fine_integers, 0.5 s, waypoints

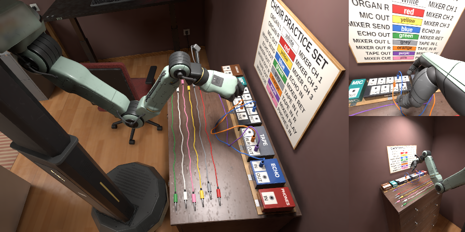R 300 -621 207, 47 -8 -88, -8 -100 5, 46, tips 19 12 148, 20 101 149, 8 52 89, -13 48 79. Base. Camera -319 -712 797, 57 32 -76, 36 -92 -12
29985,-62122,20682,29800,-950,7425,4577,1903,1163,14785,1958,10092,14862,803,5208,8938,-1330,4829,7932,0,0,0

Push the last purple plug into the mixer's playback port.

43741,-51223,13935,30961,5322,5222,4590,1906,1147,14782,1963,10088,14866,801,5206,8927,-1333,4881,7852,0,0,-2
